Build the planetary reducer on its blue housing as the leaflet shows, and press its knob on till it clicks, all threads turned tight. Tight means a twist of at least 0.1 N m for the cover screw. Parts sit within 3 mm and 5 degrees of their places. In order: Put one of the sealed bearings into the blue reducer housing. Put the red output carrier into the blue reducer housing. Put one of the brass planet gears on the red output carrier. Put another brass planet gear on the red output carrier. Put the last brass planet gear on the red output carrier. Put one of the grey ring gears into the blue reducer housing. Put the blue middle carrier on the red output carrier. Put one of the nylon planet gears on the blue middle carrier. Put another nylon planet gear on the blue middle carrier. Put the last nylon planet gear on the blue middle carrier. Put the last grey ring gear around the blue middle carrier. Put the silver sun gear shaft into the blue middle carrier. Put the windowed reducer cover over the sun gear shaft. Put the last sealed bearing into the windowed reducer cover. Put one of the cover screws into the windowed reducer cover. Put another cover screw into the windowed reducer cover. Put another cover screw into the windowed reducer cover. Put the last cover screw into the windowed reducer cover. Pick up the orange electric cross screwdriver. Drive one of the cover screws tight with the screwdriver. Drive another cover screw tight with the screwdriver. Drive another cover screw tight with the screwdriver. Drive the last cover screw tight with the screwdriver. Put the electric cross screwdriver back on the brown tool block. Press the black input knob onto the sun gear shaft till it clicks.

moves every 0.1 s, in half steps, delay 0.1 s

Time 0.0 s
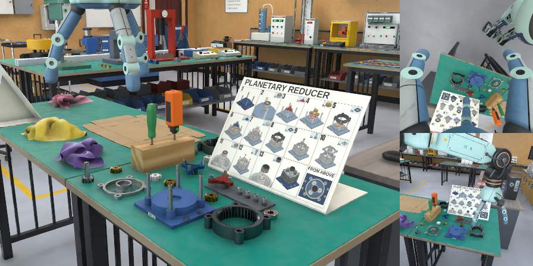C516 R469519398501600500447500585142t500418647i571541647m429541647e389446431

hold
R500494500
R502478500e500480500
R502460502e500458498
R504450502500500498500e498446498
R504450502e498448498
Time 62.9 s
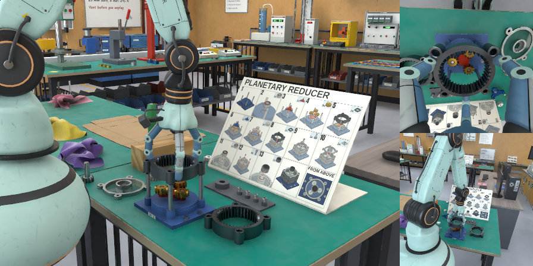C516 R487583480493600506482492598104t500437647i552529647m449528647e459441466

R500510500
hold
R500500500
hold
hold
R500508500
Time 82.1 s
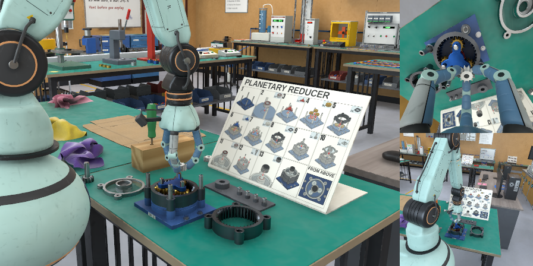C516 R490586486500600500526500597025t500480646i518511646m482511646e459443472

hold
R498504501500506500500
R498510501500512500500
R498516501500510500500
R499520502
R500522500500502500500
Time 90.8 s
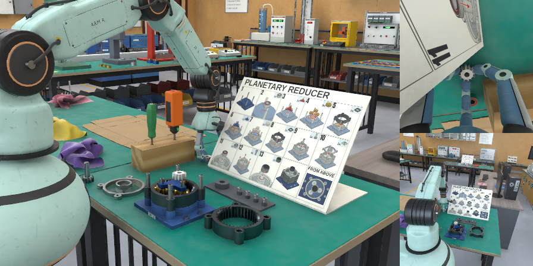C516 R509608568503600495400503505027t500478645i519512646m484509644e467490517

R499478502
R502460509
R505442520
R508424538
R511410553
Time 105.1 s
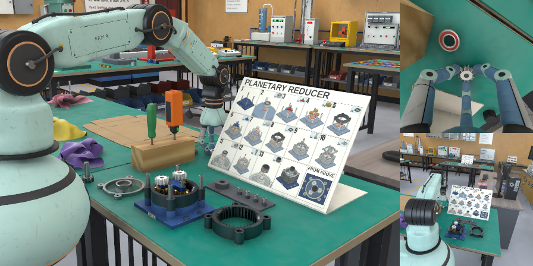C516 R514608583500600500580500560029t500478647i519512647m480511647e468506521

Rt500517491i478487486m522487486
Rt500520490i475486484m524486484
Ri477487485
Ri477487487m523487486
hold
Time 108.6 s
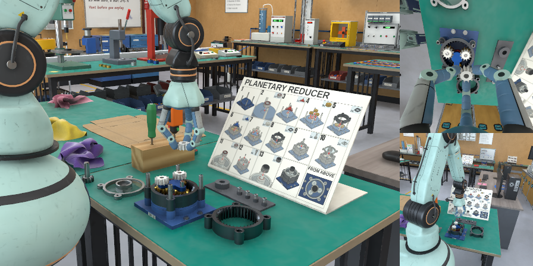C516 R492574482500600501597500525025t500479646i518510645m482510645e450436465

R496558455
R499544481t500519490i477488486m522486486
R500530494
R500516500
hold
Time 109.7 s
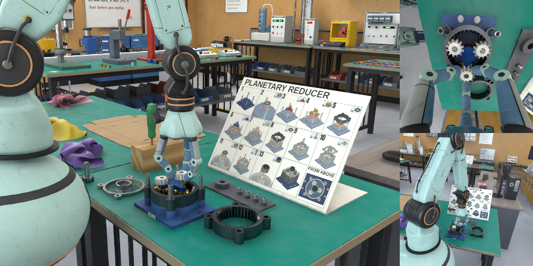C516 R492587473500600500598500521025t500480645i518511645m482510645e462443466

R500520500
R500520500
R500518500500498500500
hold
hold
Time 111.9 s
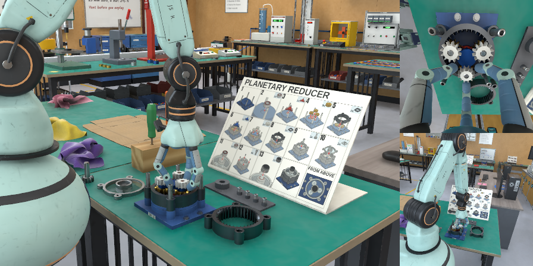C516 R492592473500600500598500519039t500472646i524514646m476514646e466446467

R500486500
R500476500
R500468500t500488500i511506500m489506500
R502460499t500476500i521512500m479512500
R510460494t500467500i530517500m470517500
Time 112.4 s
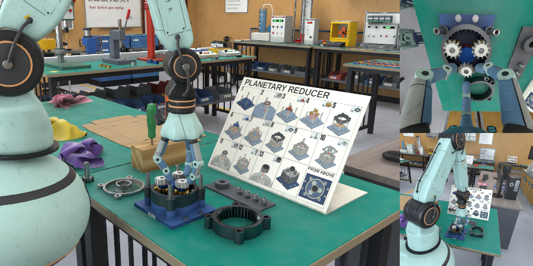C516 R492587473501600500598499519044t500469647i526515647m474515646e462443466

R517466490t500468500i530517500m470517500
R529478485
R541488480t500489499
R551498474
R558506468500498500500
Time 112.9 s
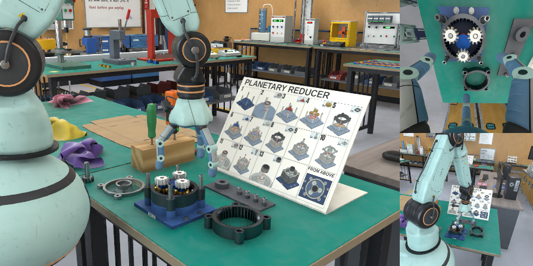C516 R498579470500600500598500519125t500429647i561535647m439535647e458440461

R563516467
R563526465500498500500
R561536467498496499500
R553542471
R542546476501498498500
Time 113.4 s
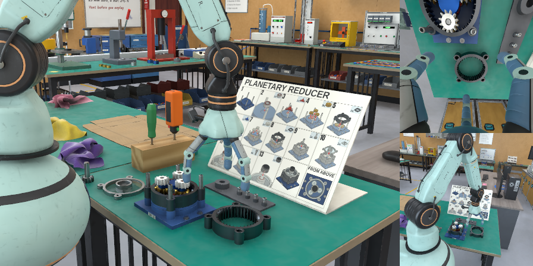C516 R515584461499600500598500521128t500428646i562536647m438536647e470447458

R528546483501498498500
R518542488
R510534494
R505526497
R502516501
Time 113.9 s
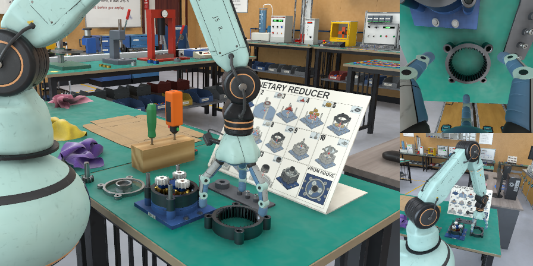C516 R522596457500600500597500523128t500428646i562536647m438536647e481456456

R500508500
hold
hold
hold
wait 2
R502508501
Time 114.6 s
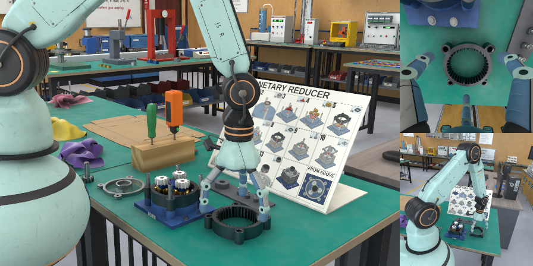C516 R522598456500600500597500522128t500428646i562536647m438536647e482458456

R504518501
R506528502
R504534501
R502532501
R500522500
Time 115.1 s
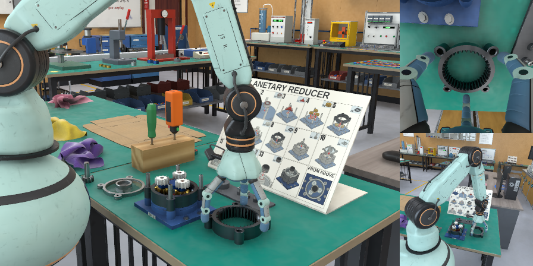C516 R523603457500600500597500522128t500428646i562536647m438536647e486462457

R500510500
hold
hold
Rt500513501i490495500m510494500
hold
Rt500511500i490495500m510495500
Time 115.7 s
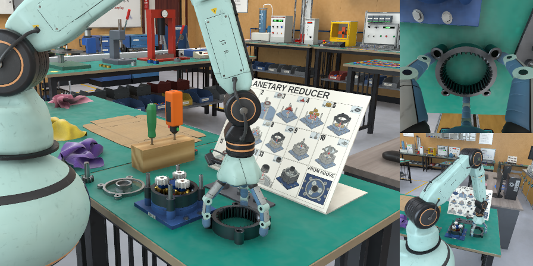C516 R523606457500600500597500522116t500434647i557533647m443533647e488464457

Rt500503500i492495500m504498500
Rt500501501i491494501m509495501
R500500500t500511501i480487499m521488499
Rt500521500i471482497m530483497
hold
Ri471484497m528485497
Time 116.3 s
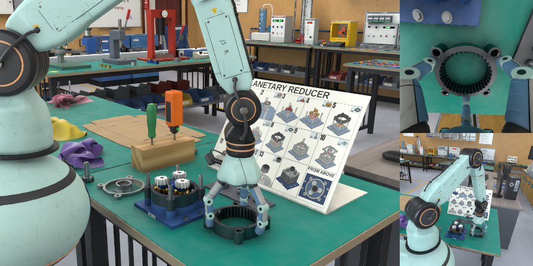C516 R523606457500600500597500522104t500438647i552529647m449529647e488464457

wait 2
R500490500m527484497
R500476500
R498452499500502500500
R494428500
R481408507
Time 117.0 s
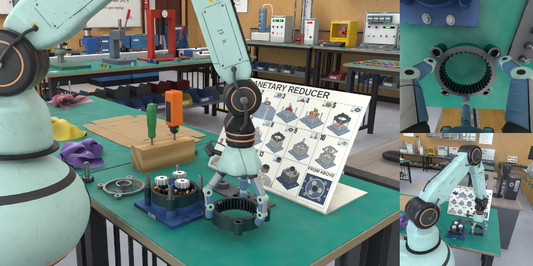C516 R523599457500600500598500522104t500438647i552529647m449528647e485460456

R465396515
R443400528500502500500
R426412544500504500500
R412436557499504502500
R404460565499504502500
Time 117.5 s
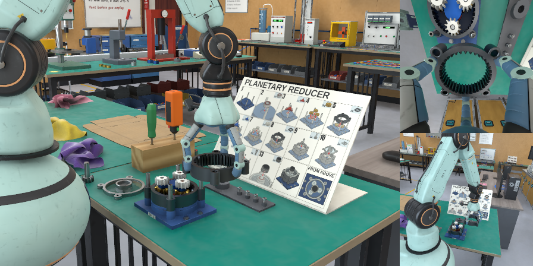C516 R509574464501600500598499520104t500438647i552529647m448528647e462441458

R408486564
R421508553501502502500i473483497
R444530537501502502500
R468544520
R487540509
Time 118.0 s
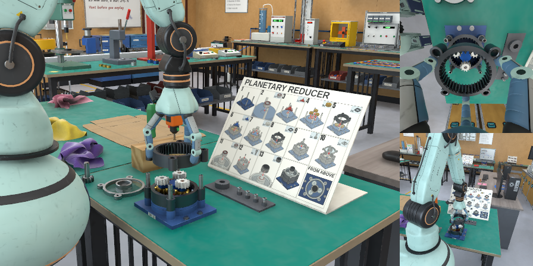C516 R489576478501600500598500517104t500438647i552529647m449528647e450436464

R495528503
R498514501
hold
R500498500
hold
hold
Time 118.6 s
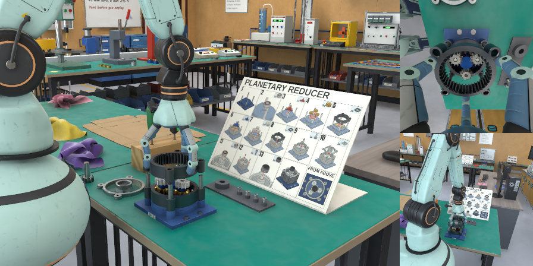C516 R488581479500600500598500517104t500438647i552529647m449528647e455439467

R502506501
R501512502m527483497
R501516502
R500518500
R500518500
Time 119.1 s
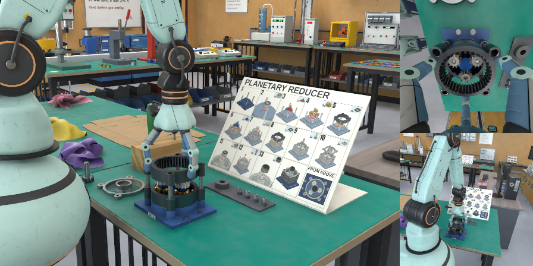C516 R488584479500600500598500517104t500438647i552529647m449528647e457441468

R500516500
R500508500
hold
hold
R500508500
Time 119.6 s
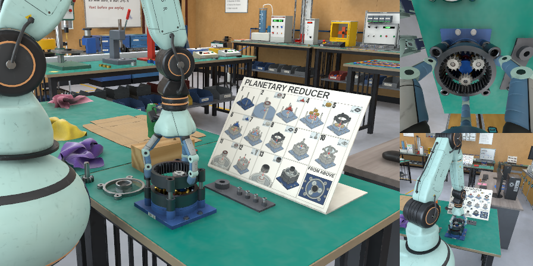C516 R488587479500600500598500518104t500437647i552529647m449528647e460443469

R500518500
R500522500
R500520500
R500512500
hold
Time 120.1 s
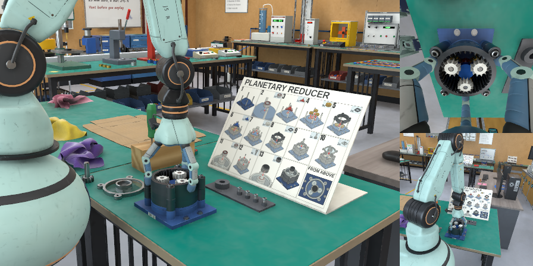C516 R488592479500600500598500517104t500437647i552529647m449528647e464446471

hold
Ri473482497m526483497
Rt500515501i480487499m520487499
Rt500505500i493496500m507496500
Rt500499500i501501500m499501500
Rt500497500i503502500m497502500
Rt500496500i504502500m496502500
Rt500495500i506504500m494505500
hold
Rt500499500i502502500
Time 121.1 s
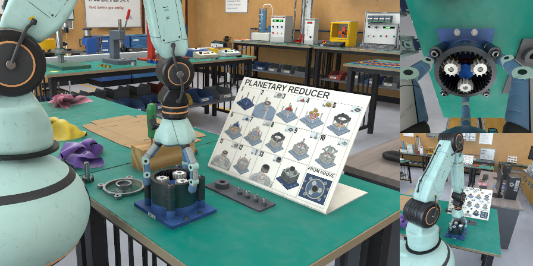C516 R488592479500600500598500517115t500432647i557532647m444530647e465446471

hold
Rt500501500
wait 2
R500490500
R500480500t500506500i496498500m504498500
R500462500t500512500i490495500m510495500
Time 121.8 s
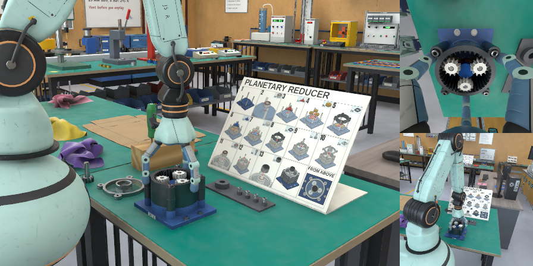C516 R488591479500600500598500517120t500432647i559533647m441534647e464446471

R499450502i490495500
R492450508t500508500i490495500m509495500
R484462514i490494500m509495500
R472474526t500504500i490494500m510495500
R466482532t500505500i490494500m510494500
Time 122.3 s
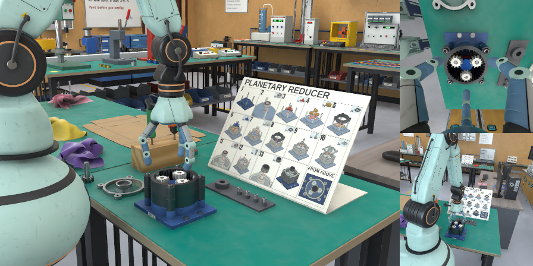C516 R485579482500600500598500517090t500445647i544526647m455526647e453438467

R472488528t500508500i490494500m510494500
R481494516t500508500i489494500m510494500
R490498508t500511500i489494500m511494500
Rt500512500i491494500m511494500
Rt500512499i495497499m505497499
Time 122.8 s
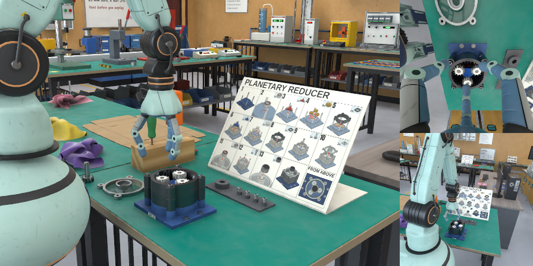C516 R480577487500600500598500517058t500457647i529517647m470518647e447436468

Rt500513499i497498499m504497499
Rt500506498i491495497m509495497
Rt500505500i499499500m502499500 B499501500
Rt500505499i493496498m507496498 B491506500
R500500500t500513496i487492494m513492494 B479514500
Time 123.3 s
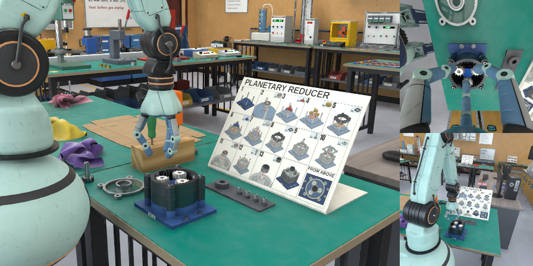C516 R479577487500600500598500517037t500471646i521512645m478513646e447436468

Rt500501500i499500500m501499500 B469519500
Rt500496502i507504503m493504503 B469519500
B478514500
hold
hold
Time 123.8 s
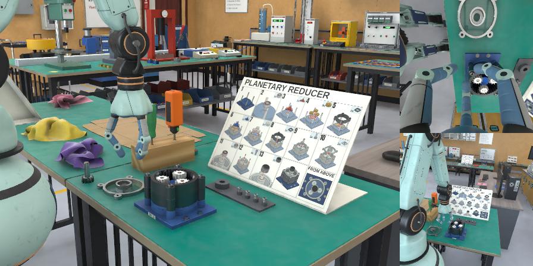C516 R463577484501600500598499517037t500472647i523513646m477513646e432436466

hold
hold
hold
hold
hold
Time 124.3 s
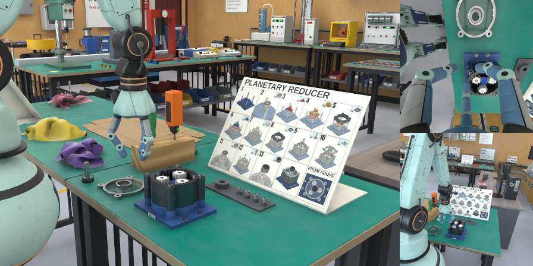C516 R464577484500600500598500517039t500472647i524514647m476514647e432436466

R495500509
R485500519
R472500536
R459500553
R440500569
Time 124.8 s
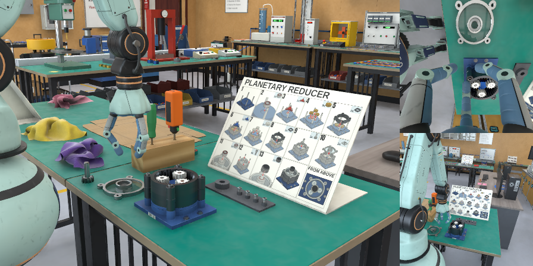C516 R460577490500600500598500517039t500472647i524514647m476514647e431436468

R425502579
R412506580
R406514580
R407524574
R413534569
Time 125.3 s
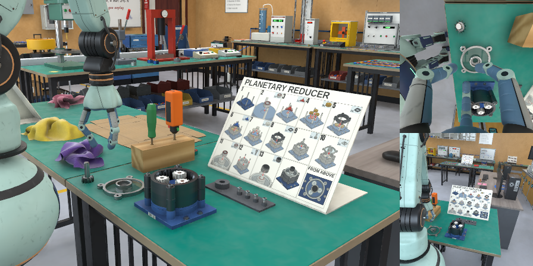C516 R438579512501600500598499517039t500472647i524514647m476514647e422437479

R431542554
R450546538
R472538519
R487528509
hold
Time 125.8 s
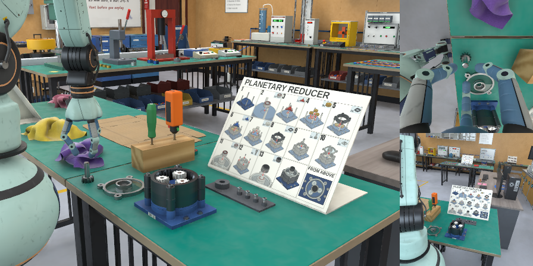C516 R425589522500600500598500517039t500472647i524514647m476514647e418444495

R500504500
hold
hold
hold
R499510498
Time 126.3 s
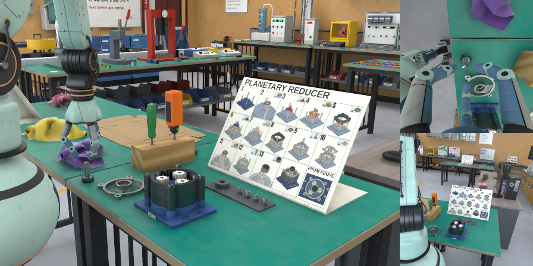C516 R424591523500600500598500517039t500472647i524514647m476514647e418446496

R499522498
R498534499
R500540500
R500536500
R500526500
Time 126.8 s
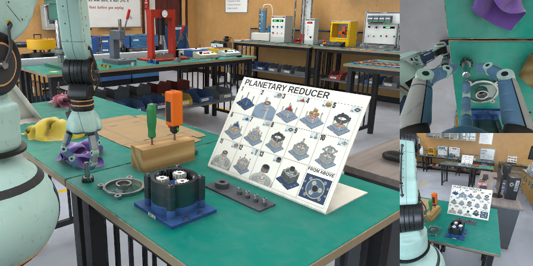C516 R424599522500600500598500517039t500472647i524514647m476514647e420451502

hold
R500504500
hold
Rt500505500i495497500m505497500
hold
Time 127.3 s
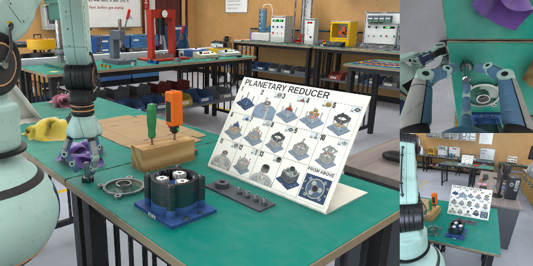C516 R424601522500600500598500517039t500472647i524514647m476514647e421453505

Rt500505500m505497500
Rt500505500i495497500m505497500
Rt500505500i495497500m505497500
Rt500505500i495497500m505497500
Rt500505500i495497500m505497500
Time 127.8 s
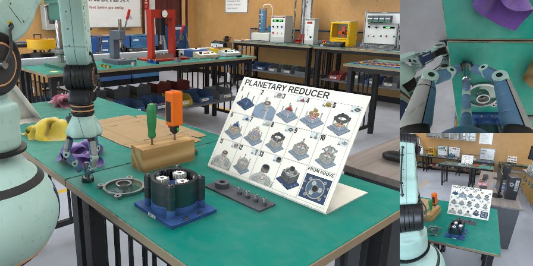C516 R424601522500600500598500517023t500480647i517510647m483510647e421453505

Rt500505500i495497500m505497500
Rt500505500i495497500m505497500
Rt500505500i499499500m504498500
Rt500506497i491495495m509495495
Rt500512493i483491489m516491489
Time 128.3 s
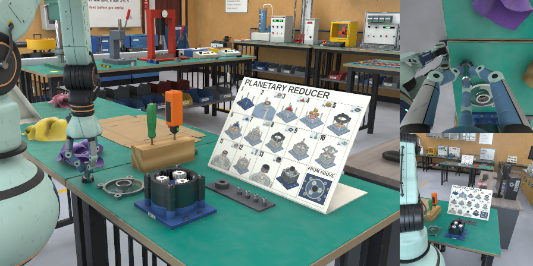C516 R424601522500600500598500517011t500486648i512507648m488507648e421453505

hold
Rt500510494i485491491m514492491
Rt500512493i483490489m516491489
Rt500513493i482489488m517490489
Ri481489488
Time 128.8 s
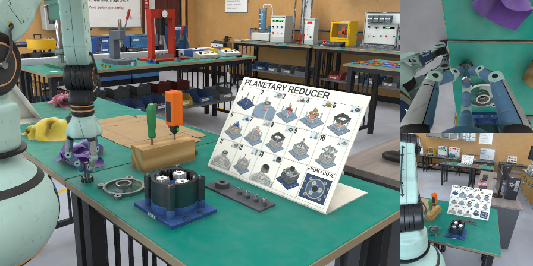C516 R424601522500600500598500517009t500487646i511506647m490506646e421453505

R500498500t500514493
R500488500
R502478499
R510460492
R521444483
R545434471500502500500t500516491i479488485m520489486
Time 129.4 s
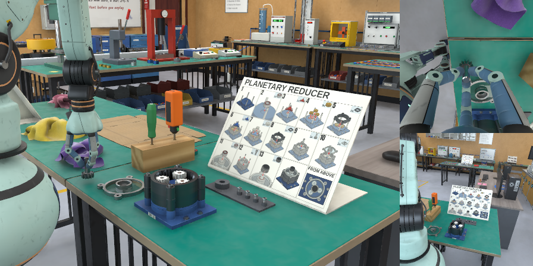C516 R425596522500600500598500518009t500487646i511506646m490506646e420450501

R567436458498504499500t500518490i477487483m522488484
R583438446498506499500t500520488i475485481m524487482
R591444442500506500500
R593448440500508500500
R596450437498510499500
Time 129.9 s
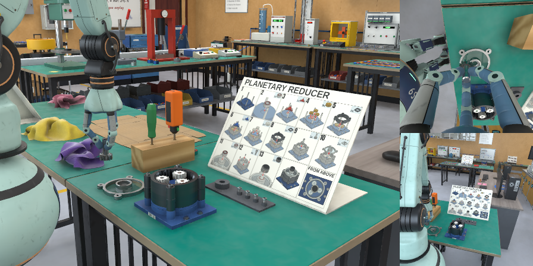C516 R443579510499600501599500514008t500487646i511506646m490506646e424438479

R596458435498510499500
R599468434498510499500
R603478435498512499500
R603488433497512497500
R593502438497508497500
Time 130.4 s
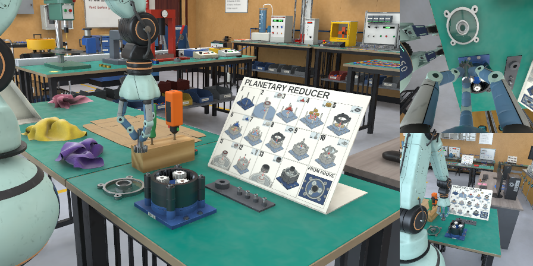C516 R469569492498600502600501504008t500487646i511506646m490506646e429435465

R579514447498506499500
R556528463498506499500
R533538478
R515536492
R505526497
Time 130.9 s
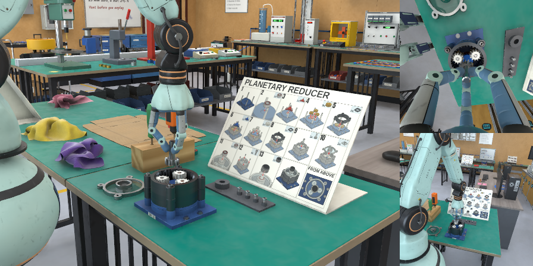C516 R487574479499600501600501498008t500487646i511506646m490506646e441440463

R500514500
hold
R500500500
hold
hold
R500506500500504500500
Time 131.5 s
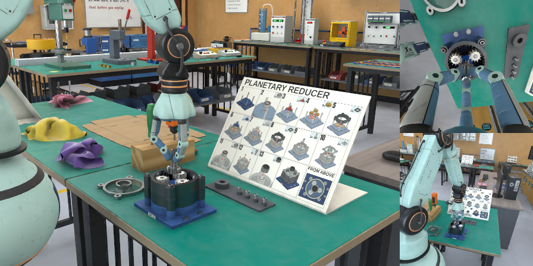C516 R487578479499600500600501499008t500487646i511506646m490506646e444441464

R500514500500508500500
R499516502
R499514502
R500510500
hold
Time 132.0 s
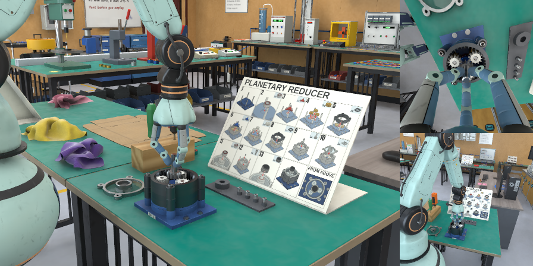C516 R487581479499600500600501495008t500487646i511506646m490506646e446443465

hold
hold
R500504500
R500510500
R500512500
R498510499
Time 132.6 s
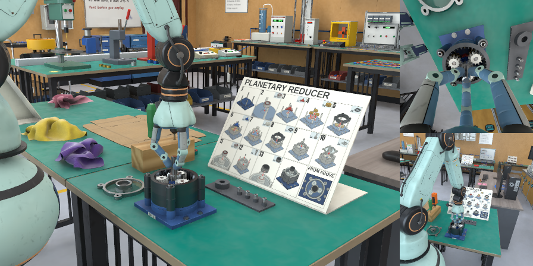C516 R487583479499600500600501495008t500487646i511506646m490506646e448444466

R498506499
hold
hold
R500502500
R500504500
